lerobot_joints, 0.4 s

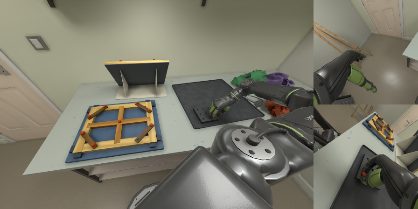R joints 81 113 -106 79 136 -76 -109, 176 -599 41, -1 0 -100, 50 86 -1, 16, tips 15 31 124, 24 62 125, 6 63 125, -9 41 66, -22 39 60. L joints 35 114 10 113 99 -100 52, 296 448 422, 0 0 -100, -82 -57 0, 96, tips 15 12 123, 21 -106 124, 4 -106 125, -13 -107 122, -28 -104 102. Torso joints 379. Base. Head -38 45. Camera 82 -52 550, 55 -44 -71, -62 -78 0
{"right_j1.pos": 80.7, "right_j2.pos": 113.2, "right_j3.pos": -105.7, "right_j4.pos": 79.0, "right_j5.pos": 136.4, "right_j6.pos": -75.5, "right_j7.pos": -108.6, "right_grip.pos": 17, "right_thumb_x.pos": 14.7, "right_thumb_y.pos": 31.2, "right_thumb_z.pos": 124.0, "right_index_x.pos": 23.7, "right_index_y.pos": 61.8, "right_index_z.pos": 125.0, "right_middle_x.pos": 6.1, "right_middle_y.pos": 62.6, "right_middle_z.pos": 124.9, "right_ring_x.pos": -9.5, "right_ring_y.pos": 40.8, "right_ring_z.pos": 66.2, "right_little_x.pos": -21.6, "right_little_y.pos": 39.2, "right_little_z.pos": 59.7, "left_j1.pos": 34.7, "left_j2.pos": 113.8, "left_j3.pos": 10.1, "left_j4.pos": 112.8, "left_j5.pos": 98.5, "left_j6.pos": -100.3, "left_j7.pos": 52.2, "left_grip.pos": 100, "left_thumb_x.pos": 15.0, "left_thumb_y.pos": 12.0, "left_thumb_z.pos": 123.1, "left_index_x.pos": 21.1, "left_index_y.pos": -105.7, "left_index_z.pos": 124.2, "left_middle_x.pos": 4.0, "left_middle_y.pos": -106.2, "left_middle_z.pos": 125.3, "left_ring_x.pos": -12.5, "left_ring_y.pos": -106.9, "left_ring_z.pos": 121.5, "left_little_x.pos": -28.1, "left_little_y.pos": -104.4, "left_little_z.pos": 102.2, "t1.pos": 379.0, "forward.pos": 0.0, "left.pos": 0.0, "turn_left.pos": 0.0, "pan.pos": -38.4, "tilt.pos": 45.0}

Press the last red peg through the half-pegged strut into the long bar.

{"right_j1.pos": 80.8, "right_j2.pos": 113.2, "right_j3.pos": -106.0, "right_j4.pos": 79.0, "right_j5.pos": 136.4, "right_j6.pos": -75.3, "right_j7.pos": -108.7, "right_grip.pos": 8, "right_thumb_x.pos": 14.8, "right_thumb_y.pos": 34.1, "right_thumb_z.pos": 124.1, "right_index_x.pos": 23.5, "right_index_y.pos": 56.9, "right_index_z.pos": 125.0, "right_middle_x.pos": 6.1, "right_middle_y.pos": 57.2, "right_middle_z.pos": 124.9, "right_ring_x.pos": -9.5, "right_ring_y.pos": 40.8, "right_ring_z.pos": 66.4, "right_little_x.pos": -21.4, "right_little_y.pos": 39.2, "right_little_z.pos": 59.8, "left_j1.pos": 34.7, "left_j2.pos": 113.8, "left_j3.pos": 10.1, "left_j4.pos": 112.8, "left_j5.pos": 98.5, "left_j6.pos": -100.3, "left_j7.pos": 52.2, "left_grip.pos": 100, "left_thumb_x.pos": 15.0, "left_thumb_y.pos": 12.0, "left_thumb_z.pos": 123.1, "left_index_x.pos": 21.1, "left_index_y.pos": -105.6, "left_index_z.pos": 124.2, "left_middle_x.pos": 4.0, "left_middle_y.pos": -106.2, "left_middle_z.pos": 125.3, "left_ring_x.pos": -12.6, "left_ring_y.pos": -106.9, "left_ring_z.pos": 121.5, "left_little_x.pos": -28.2, "left_little_y.pos": -104.4, "left_little_z.pos": 102.2, "t1.pos": 379.0, "forward.pos": -0.1, "left.pos": -0.1, "turn_left.pos": 0.0, "pan.pos": -38.4, "tilt.pos": 45.0}
